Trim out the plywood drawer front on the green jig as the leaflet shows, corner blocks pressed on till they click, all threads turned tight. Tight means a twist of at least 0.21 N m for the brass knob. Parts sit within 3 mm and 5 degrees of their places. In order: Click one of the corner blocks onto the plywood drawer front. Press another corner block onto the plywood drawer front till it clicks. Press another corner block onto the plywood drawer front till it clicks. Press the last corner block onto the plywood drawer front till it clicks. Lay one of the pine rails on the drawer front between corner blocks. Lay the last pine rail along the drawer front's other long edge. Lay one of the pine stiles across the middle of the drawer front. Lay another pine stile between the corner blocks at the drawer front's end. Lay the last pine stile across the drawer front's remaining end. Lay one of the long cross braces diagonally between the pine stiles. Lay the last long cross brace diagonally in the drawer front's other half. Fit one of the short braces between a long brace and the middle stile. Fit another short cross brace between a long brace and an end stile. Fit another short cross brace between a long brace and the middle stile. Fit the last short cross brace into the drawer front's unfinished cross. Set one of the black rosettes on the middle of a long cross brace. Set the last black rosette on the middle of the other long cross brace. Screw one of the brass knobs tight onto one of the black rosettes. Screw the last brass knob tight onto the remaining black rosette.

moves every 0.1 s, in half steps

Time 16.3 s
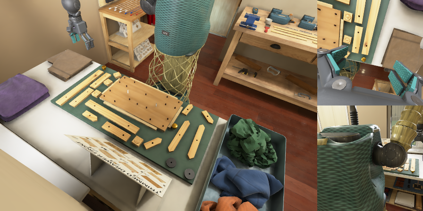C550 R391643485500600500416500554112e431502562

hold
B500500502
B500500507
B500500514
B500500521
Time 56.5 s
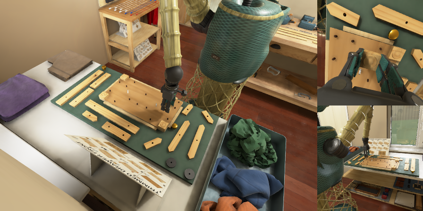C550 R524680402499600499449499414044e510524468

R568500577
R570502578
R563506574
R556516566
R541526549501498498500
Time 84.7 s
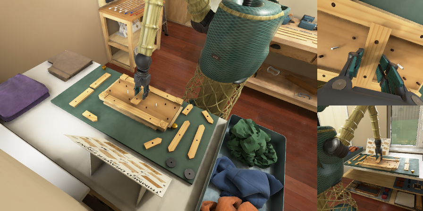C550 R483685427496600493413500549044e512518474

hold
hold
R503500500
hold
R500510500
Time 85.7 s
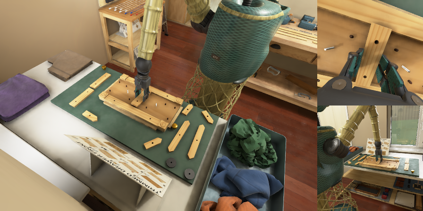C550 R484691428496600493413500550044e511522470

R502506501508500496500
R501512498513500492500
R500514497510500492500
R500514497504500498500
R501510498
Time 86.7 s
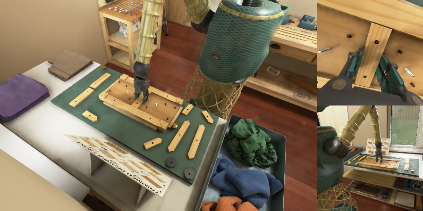C550 R484695427500600500413500550044e509526467

R500500500500500500509
hold
hold
R500486500
R500464500
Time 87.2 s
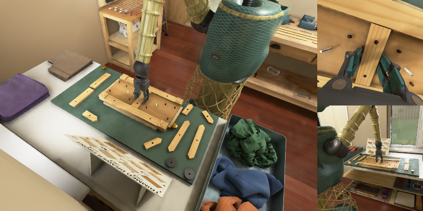C550 R484693427500600500413500550053e509525467

R486448510
R461446524
R437458537
R421480547e453498570
R412494553e444510566
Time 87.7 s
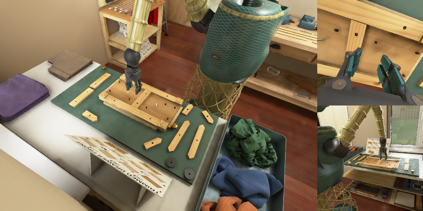C550 R469683436500600500413500550053e504519483

R412500553
R410498552
R412498553
R412498553
R412500553
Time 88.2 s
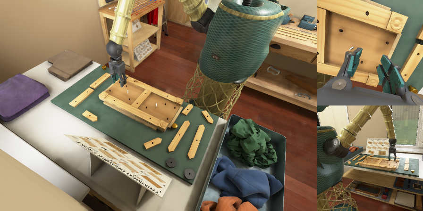C550 R444683451500600500413500550053e491524499

R410500552
R412500553
R412500553
R410500552
R417506549
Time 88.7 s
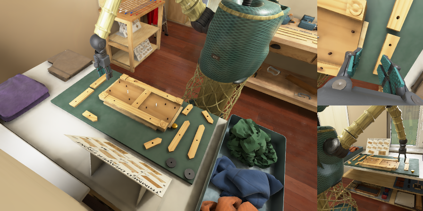C550 R420683466500600500413500550053e480531513

R427518544
R447528531
R469534517
R488528506
hold
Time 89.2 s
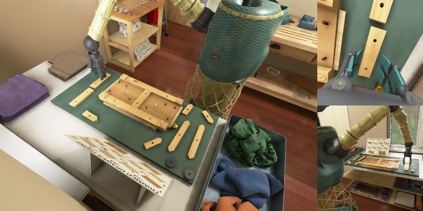C550 R409690472500600501413500550053e473540518

R503500500
hold
hold
R501518498
R501536498500498500500e485526497
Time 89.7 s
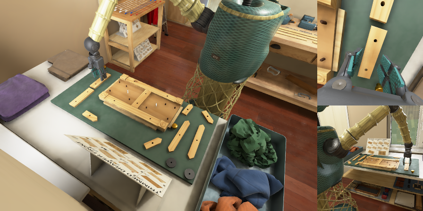C550 R410693472500600501413500550053e472541517

R498540499
R498534499
R501520498
R503510500
hold
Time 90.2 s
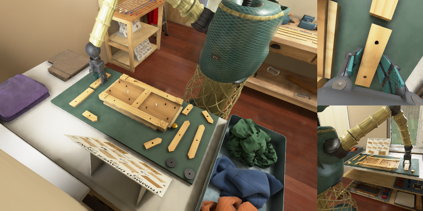C550 R409700472500600501413500549053e469547516

hold
hold
R501500498500500500460
R501498498500500500460
R502498501500500500460
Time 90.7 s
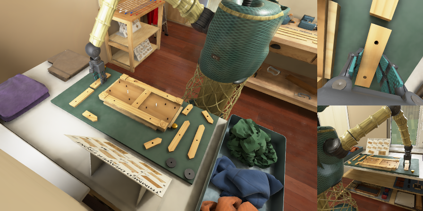C550 R409700472500600501413500549044e469547516

R502500501500500500490
R501488498500500500490
R501468498500500500490
R507446497
R516430492
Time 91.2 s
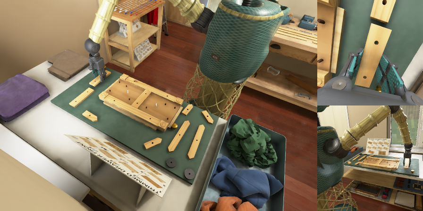C550 R410694472500600500413500549044e471543517

R534430480499500502500
R557446464496500502500
R571468455496500502500
R578488452496500502500
R577502454494500501500
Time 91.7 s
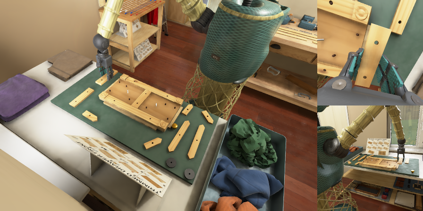C550 R427682461497600497413499549044e482529513

R566508458494500501500
R552514468496500502500
R535520478
R518518488497500500500
R508508496
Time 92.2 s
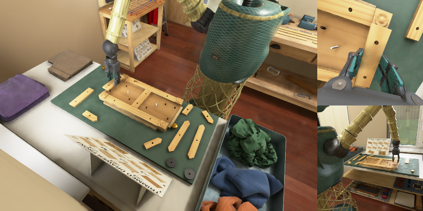C550 R437686454496600494413499549044e486527505

hold
R500498500
hold
R500504500
R500510500
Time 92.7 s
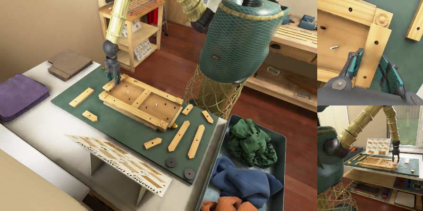C550 R437687454496600493413500549044e485528505

R498514499500502500500
R500516497
R502512501
R504506505
R503504502504500498500
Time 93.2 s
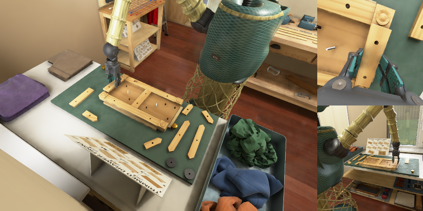C550 R437690455496600494413500550044e484530504

R503510500512500494500e490516483
R500516497513500492500e488520479
R498520499
R498518499
R500512500
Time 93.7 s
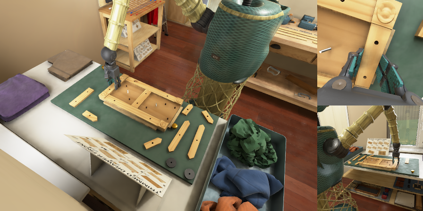C550 R437695454500600500413500550044e482534500

R497506500
R497502500
hold
hold
R499500502502500501510
R499500502502500501509
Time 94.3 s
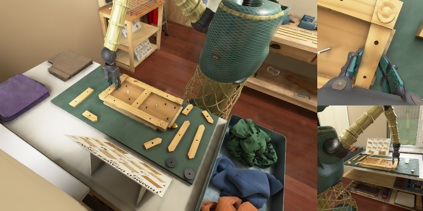C550 R436695454500600501413500550051e481535499

hold
hold
R501486498
R500464497
R484446491
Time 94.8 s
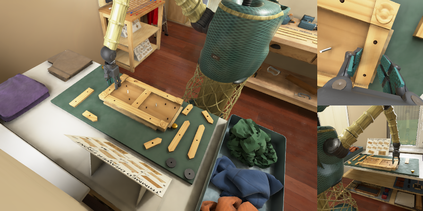C550 R436692454500600501413500550053e483532500

R461442480
R435456467500498500500
R417482459
R407496452
R405500450
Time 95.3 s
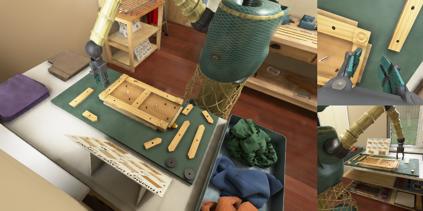C550 R418683445500600501413500549053e479537501

R405500450
R405500450
R413508453499498502500
R424520459
R443530470
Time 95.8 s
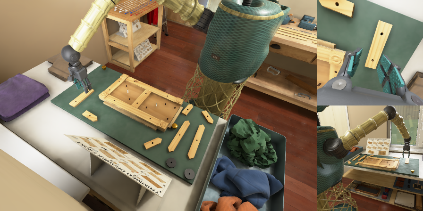C550 R393684433501600501413500549053e470556493

R467536481
R487530491
hold
hold
hold
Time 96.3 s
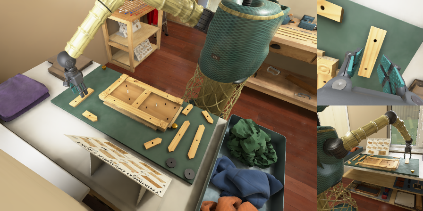C550 R389690431500600501413500549053e467563490

hold
R500520500
R498536499
R498540499
R501532498
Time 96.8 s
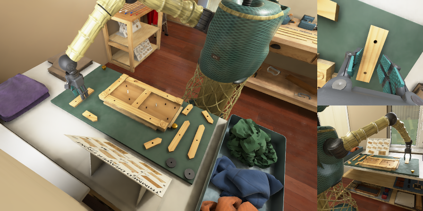C550 R388696430500600501413499549053e466567489

R504522501
R503510500e494510505
hold
hold
hold
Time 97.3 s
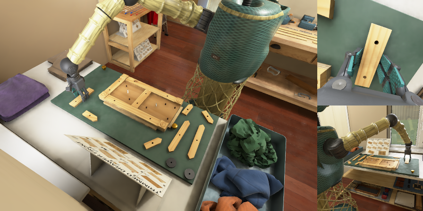C550 R388700431500600501413499549053e465570489

hold
hold
R500500500500500500460
R500500500500500500460
R502498501500500500460
